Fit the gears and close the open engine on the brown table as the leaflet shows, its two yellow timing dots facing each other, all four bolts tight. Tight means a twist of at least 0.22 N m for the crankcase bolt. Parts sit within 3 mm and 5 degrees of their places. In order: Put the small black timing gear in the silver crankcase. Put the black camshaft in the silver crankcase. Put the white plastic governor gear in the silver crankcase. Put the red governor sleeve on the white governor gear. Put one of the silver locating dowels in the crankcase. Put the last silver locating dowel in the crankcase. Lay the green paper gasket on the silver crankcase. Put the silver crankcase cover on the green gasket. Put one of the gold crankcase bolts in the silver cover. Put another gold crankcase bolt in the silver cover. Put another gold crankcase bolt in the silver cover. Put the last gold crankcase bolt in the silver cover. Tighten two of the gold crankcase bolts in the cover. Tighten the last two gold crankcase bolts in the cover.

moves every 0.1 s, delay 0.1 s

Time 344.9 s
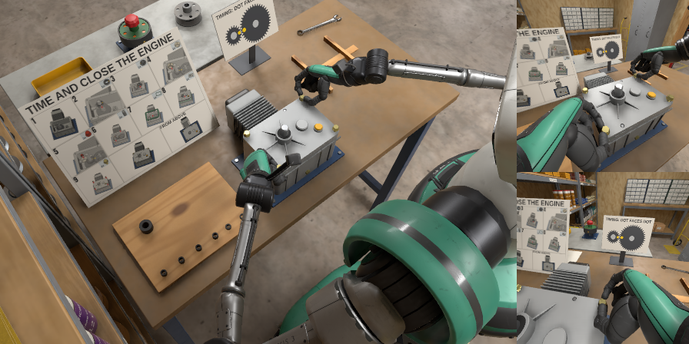C560 R532729438448582476458500591001t518536606i519560608m506544563r490542557l478542552e651693412 L516730384552582524542500409002t517464605i518441609m506455563r490458556l478458551e493677268

R501502497500537500500r500502499 L502502502499537500500
R501502497500538500500e469525473 L503502502500538499500
R500502498500538500500 L503502502500538499500
R500502498500538500500 L503502502500538500500
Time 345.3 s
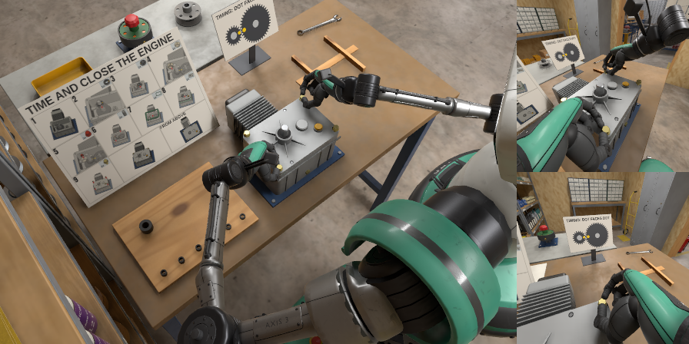C560 R532729439443582501501500600001t518536606i519560608m506545563r490543556l478542551e644701403 L516730385557582499499500400002t518465605i519441609m506455562r490457556l478458551e491679278

R500502498500538500500t502516491i502485491 L504501501500538500500t502486493i504518488
R500502498500528500500t501507496i501493496 L503501500500529500500t501493497i502509495
R500501499t500499500i499500500 Lt500500499i501500500
Ri499501500 L502501498t500501500i500499500
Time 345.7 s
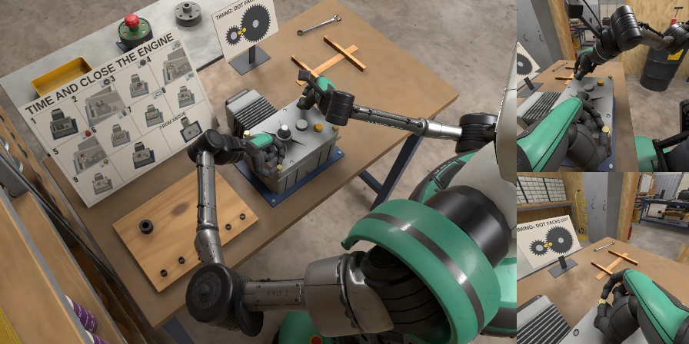C560 R532729439449582527547501588001t518536606i520559608m506545563r490543556l478542551e628706393 L516730385551582473453500412002t518465605i518441609m506455562r489457556l478458551e492682296

R501501500500501499500t500498500i499502500 Lt500503501i499498500
Rt500497501i500503500 Lt500504502i499498500
Rt500496501i500504500 Lt500504500i500496500
Rt500495501i500504500m500499505r500498504l501498503 Lt500504500i500494499m500501505r500502504l500502504
